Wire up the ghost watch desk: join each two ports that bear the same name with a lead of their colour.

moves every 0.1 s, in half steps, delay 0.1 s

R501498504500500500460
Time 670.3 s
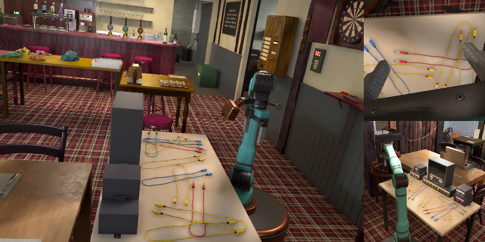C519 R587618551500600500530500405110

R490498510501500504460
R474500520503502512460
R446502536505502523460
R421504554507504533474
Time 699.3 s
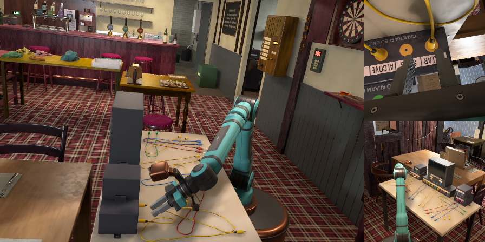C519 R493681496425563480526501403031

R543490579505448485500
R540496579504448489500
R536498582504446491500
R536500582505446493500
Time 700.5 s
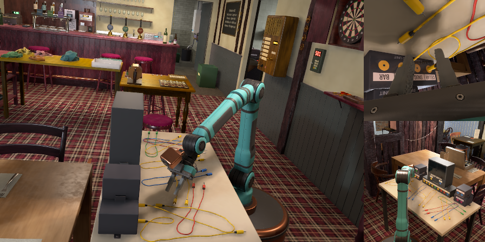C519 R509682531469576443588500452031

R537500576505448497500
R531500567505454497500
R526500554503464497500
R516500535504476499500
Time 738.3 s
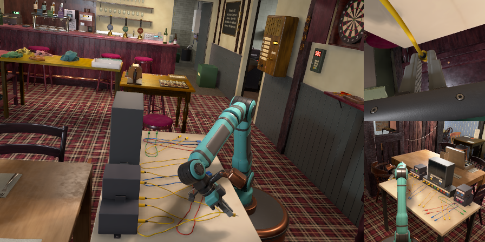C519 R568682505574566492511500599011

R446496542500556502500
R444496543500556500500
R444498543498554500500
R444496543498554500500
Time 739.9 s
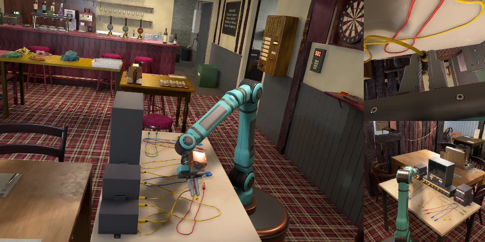C519 R533681529523567429595500531011

R442498545500556500500
R442498545500556500500
R444496545500554502500
R445496547500554502500
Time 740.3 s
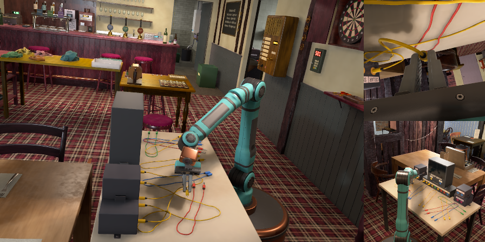C519 R525682536502567425600499503011

R442496545500554502500
R443496547500556502500
R443498547500556502500
R443496547500556502500
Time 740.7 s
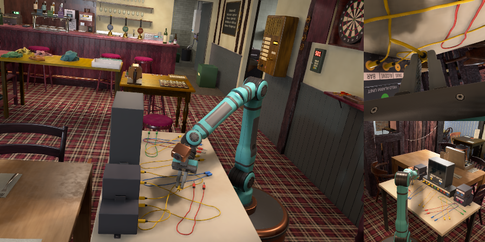C519 R516682542482567428597500475011

R445496547500554500500
R444496545500554500500
R448498542500552500500
R449496540500548502500
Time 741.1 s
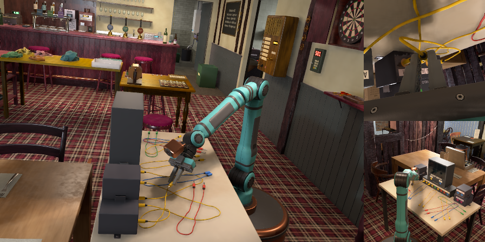C519 R508682549463567436586499449011

R453496539500546502500
R455496538500544502500
R455496538500546502500
R452496541500548502500
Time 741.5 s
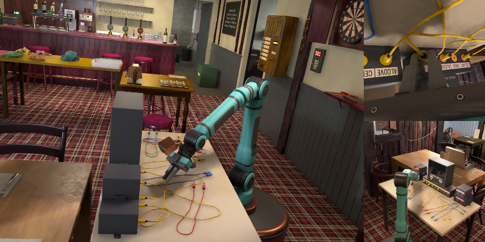C519 R500682555448567447571500430011

R448496544500552502500
R445494547498554502500
R443494547498556502500
R443496549497556505500
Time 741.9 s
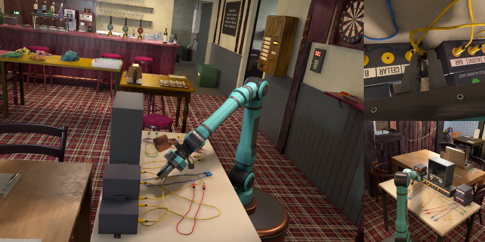C519 R493682561437567462551500414011

R443498549498556509500
R446508546497552515500
R450516541496548519500
R460530531496536519500
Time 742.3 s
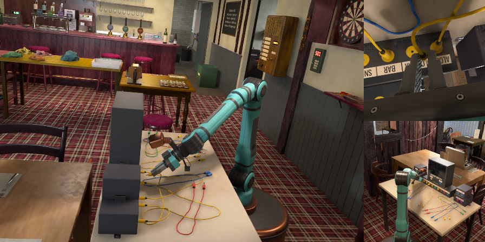C519 R484683567426564480526500403011

R469538519497524515500
R482534510
hold
hold
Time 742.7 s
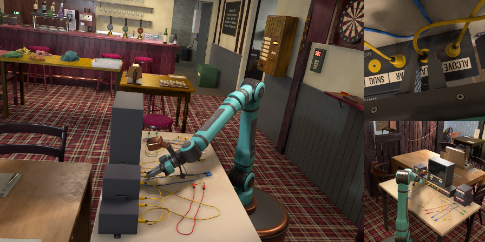C519 R479688570419558490513500401011

hold
hold
hold
R494500501
R490500502
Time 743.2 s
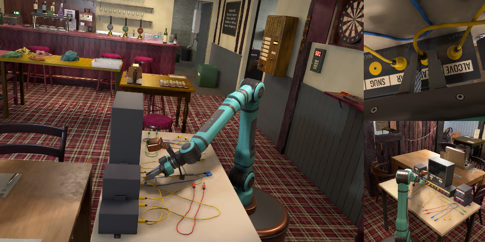C519 R479689570419558490512500401011

R484500501
R482498500
R480496500
R479496498
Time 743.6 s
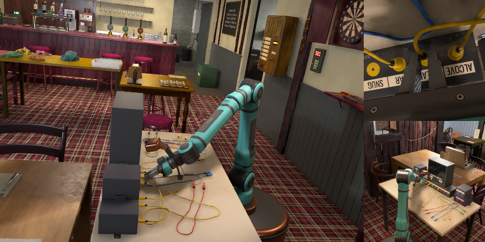C519 R477689570419558490512500401011

R484496499498498502500
hold
hold
R496496501
